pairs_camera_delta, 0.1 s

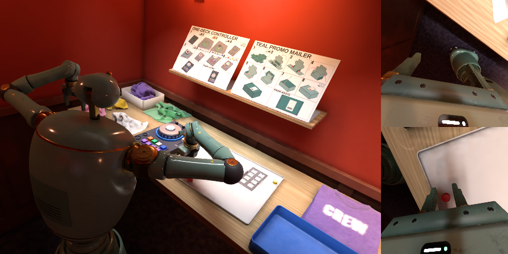R -27 182 1207, -20 80 57, 68 -30 67, 37. L -639 -116 1343, -12 86 49, 90 30 -31, 110. Base. Camera 826, 11 -86 -49

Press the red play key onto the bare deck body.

R: position x=+24 y=+22 z=-24 rotation rx=-4.7 ry=+1.8 rz=-4.2 | L: position x=+0 y=+0 z=+0 | base forward=+0 left=+0 turn_left=+0.0
